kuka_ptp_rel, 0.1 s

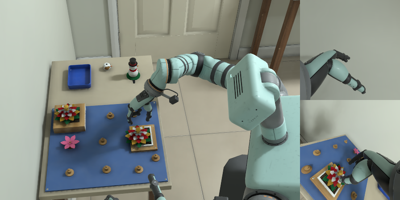R joints 80 49 -29 120 104 -116 84, 527 -75 910, -4 7 -100, 87 50 0, 28, tips 12 12 105, 13 68 106, 6 36 60. L joints 41 74 60 136 -147 96 -90, 410 364 1248, 77 -62 15, -59 -79 -18, 81, tips 13 10 103, 18 -89 104, 3 -90 105. Torso joints 97. Camera 280 731 1917, 17 -66 -73, -96 -26 1

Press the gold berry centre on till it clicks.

R: PTP_REL {A1 0.59, A2 1.21, A3 2.08, A4 -0.52, A5 3.56, A6 1.02, A7 0.55}
R: GRIP(36.2)
